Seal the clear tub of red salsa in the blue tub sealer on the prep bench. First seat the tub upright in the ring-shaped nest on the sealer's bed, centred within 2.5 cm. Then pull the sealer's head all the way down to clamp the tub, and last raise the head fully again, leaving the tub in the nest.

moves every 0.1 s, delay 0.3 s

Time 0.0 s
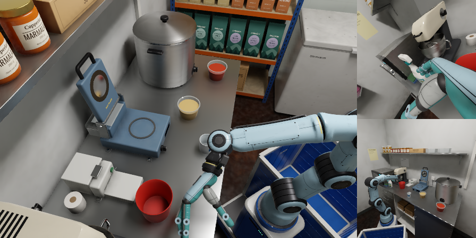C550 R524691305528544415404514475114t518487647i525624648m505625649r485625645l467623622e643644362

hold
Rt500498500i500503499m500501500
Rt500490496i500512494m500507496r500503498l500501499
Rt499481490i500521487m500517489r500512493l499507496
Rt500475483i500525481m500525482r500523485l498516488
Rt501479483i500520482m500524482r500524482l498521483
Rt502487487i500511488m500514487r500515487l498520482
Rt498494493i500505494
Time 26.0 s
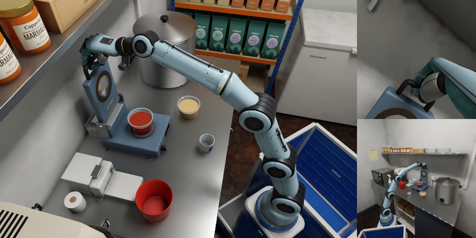C550 R416645439443581514421441519000t517544648i525560649m505558646r485563643l467565630e567656388

hold
Rt503526491i500493497l500501500
hold
hold
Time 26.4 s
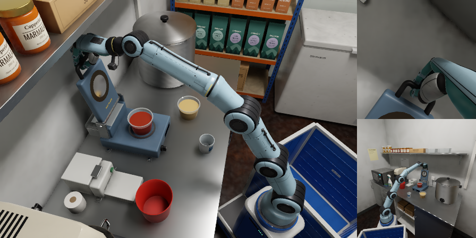C550 R409645441442580515422440519000t517541649i524557648m505558646r486562643l468562629e558662391

R497502501t501513496i499497499l500499500
R497501501t500499500i499500500
R497500501i500501500m500501500r500501500l500499500
Ri500502500l500501500
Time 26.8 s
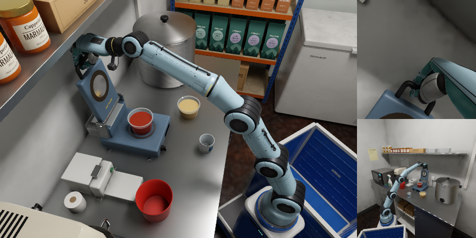C550 R409645441441580515423439519000t517540649i525556647m506557646r486562643l467563629e558661391

R499501500t500502499i500503500m500502500r500502500l500502500
R499501500m500502500r500502500l500503500
Rt500501499i500506501m500506501r500505500l500506500
R500500500t501499499i500514502m500513502r500509501l500510500
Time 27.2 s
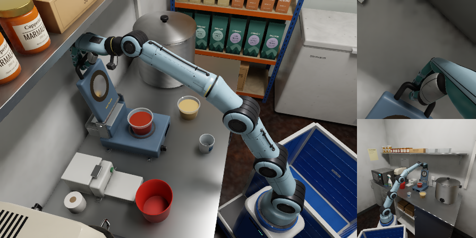C550 R408644441441579515423439519006t517534650i524557647m506558646r486563643l467563629e557662391

R502495500t501496498i500515501m500516502r500511501l500514501
R504489499t501493498i500516501m499516502r500513501l500512501
R509480498t501489498i501515501m499514501r500511500l500512501
R516475496t501489498i501513501m499511500r500512500l500512500
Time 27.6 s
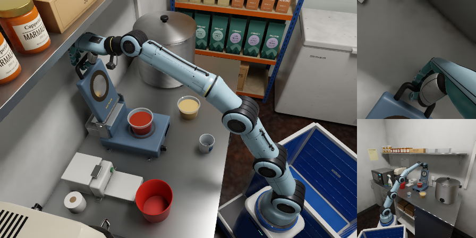C550 R408644441441580515423440519021t517531649i524569648m506570648r486572644l467573629e557663391

R531475492t501492499m500507500
R544481488t500498501i500504500
R554490486t499503502
R557497485t499506501
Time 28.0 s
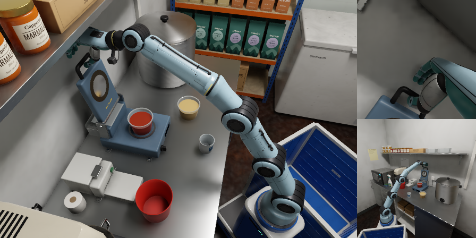C550 R413636440442580515423440519049t519519646i525585649m505586649r485586644l467588630e559661391

R553502486t500506501
R545502487
R534502491t500502500
R524502494
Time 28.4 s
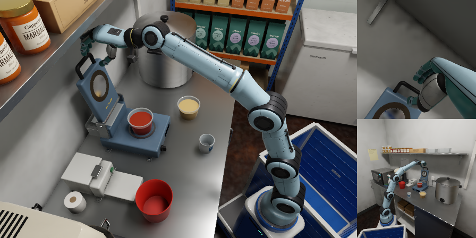C550 R432634435441579515423439519046t518523648i525587649m505587649r485588644l467590630e581648382

R514501497
hold
hold
hold
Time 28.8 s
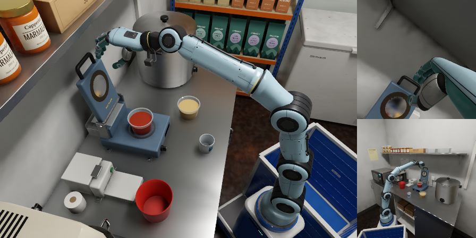C550 R442635433441579515423439519044t518525648i525587649m505587649r485588644l467590630e592644378

hold
hold
hold
hold
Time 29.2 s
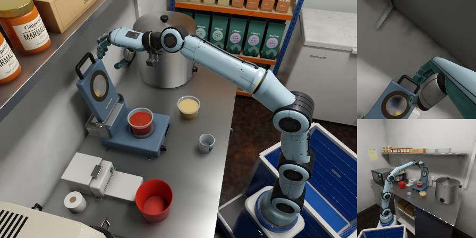C550 R442635433442580515423440519044t518525648i525587649m505587649r485588644l467590630e592644377

hold
hold
hold
hold
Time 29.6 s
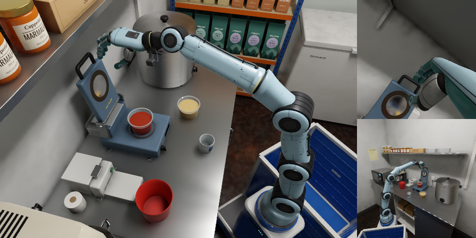C550 R442635433442580515422440519044t518525648i525587649m505587649r485588644l467590630e592644378

done
